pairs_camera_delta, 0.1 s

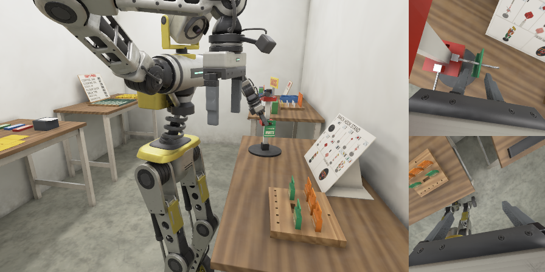R 44 -49 510, 1 95 31, -46 28 -84, 110. L 342 -76 1360, 51 82 27, 0 31 -95, 36. Base. Camera 1277, -1 -95 -31

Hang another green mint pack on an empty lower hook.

R: position x=+0 y=+0 z=+0 | L: position x=-24 y=-12 z=-12 rotation rx=-0.1 ry=+3.6 rz=+1.0 | base forward=+0 left=+0 turn_left=+0.0
